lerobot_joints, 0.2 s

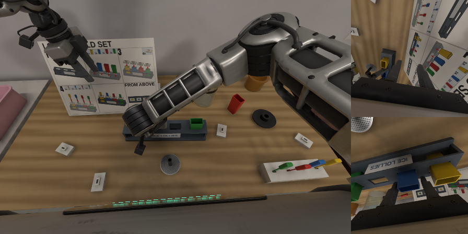R joints 85 -4 -117 101 -129 79 121, 384 60 82, 50 -3 -86, 6 100 0, 58. L joints 104 48 -110 84 -71 77 -62, 504 256 222, -1 -17 -98, 100 -6 0, 42. Torso joints 428. Base. Head -4 57. Camera 110 -4 528, 54 -3 -84, -6 -100 0
{"right_j1.pos": 85.4, "right_j2.pos": -3.9, "right_j3.pos": -117.3, "right_j4.pos": 101.3, "right_j5.pos": -128.8, "right_j6.pos": 78.8, "right_j7.pos": 121.3, "right_grip.pos": 52, "left_j1.pos": 104.0, "left_j2.pos": 48.4, "left_j3.pos": -110.3, "left_j4.pos": 84.1, "left_j5.pos": -70.7, "left_j6.pos": 76.6, "left_j7.pos": -61.8, "left_grip.pos": 38, "t1.pos": 428.3, "forward.pos": 0.0, "left.pos": 0.0, "turn_left.pos": 0.0, "pan.pos": -3.6, "tilt.pos": 57.0}

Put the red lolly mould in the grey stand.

{"right_j1.pos": 87.0, "right_j2.pos": -3.3, "right_j3.pos": -115.7, "right_j4.pos": 102.8, "right_j5.pos": -127.3, "right_j6.pos": 79.9, "right_j7.pos": 120.7, "right_grip.pos": 57, "left_j1.pos": 104.1, "left_j2.pos": 48.5, "left_j3.pos": -110.2, "left_j4.pos": 84.6, "left_j5.pos": -71.1, "left_j6.pos": 77.3, "left_j7.pos": -64.2, "left_grip.pos": 38, "t1.pos": 428.3, "forward.pos": -0.2, "left.pos": 0.0, "turn_left.pos": 0.0, "pan.pos": -3.6, "tilt.pos": 57.0}
